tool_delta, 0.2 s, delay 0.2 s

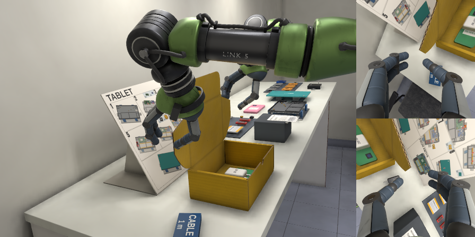R 162 212 976, -58 81 0, -55 -39 74, 52, tips 0 -35 145, 12 34 146, -12 34 147. L -39 212 630, -29 81 51, 91 39 -11, 29, tips 0 24 146, 12 -22 147, -12 -23 146. Base. Camera 1200, -2 26 97, 100 8 0

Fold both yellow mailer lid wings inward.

R511495506500500500491t500502500i500498500m500498499 L511505504500500500501t500501500i500500500m500500500 B500500500
